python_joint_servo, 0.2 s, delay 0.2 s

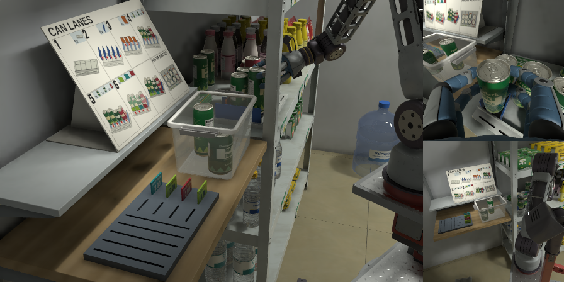R joints 109 19 126 -92 -66 127, 367 -521 158, 80 -48 -36, -52 -86 0, 49, tips 18 -32 146, 18 33 146, -18 33 146, -18 -32 146. Torso joints 351. Base. Camera 1387 407 600, -59 -68 -44, -75 66 -1
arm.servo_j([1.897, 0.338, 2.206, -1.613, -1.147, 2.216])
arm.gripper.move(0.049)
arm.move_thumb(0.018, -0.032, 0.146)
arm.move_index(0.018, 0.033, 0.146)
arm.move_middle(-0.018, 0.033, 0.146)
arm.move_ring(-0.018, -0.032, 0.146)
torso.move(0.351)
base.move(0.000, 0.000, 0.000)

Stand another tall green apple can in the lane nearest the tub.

arm.servo_j([1.893, 0.382, 2.213, -1.585, -1.143, 2.160])
arm.gripper.move(0.035)
arm.move_thumb(0.018, -0.008, 0.138)
arm.move_index(0.018, -0.002, 0.134)
arm.move_middle(-0.018, -0.001, 0.134)
arm.move_ring(-0.018, 0.001, 0.134)
